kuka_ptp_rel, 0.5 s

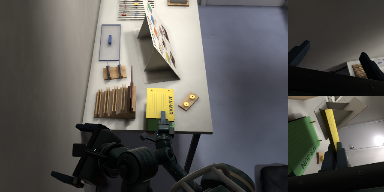R joints 5 2 1 133 -61 -76 -54, 413 -420 125, 48 -87 -10, 5 -8 100, 5. L joints 162 10 -94 50 100 -99 54, 411 91 651, 85 4 -52, 16 -97 17, 110. Torso joints 266. Base. Camera 99 300 1331, 29 -51 -81, -86 -51 1

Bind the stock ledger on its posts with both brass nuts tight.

R: PTP_REL {A1 -6.86, A2 -0.25, A3 1.87, A4 -2.08, A5 1.26, A6 4.53, A7 7.08}
R: GRIP(0.0)
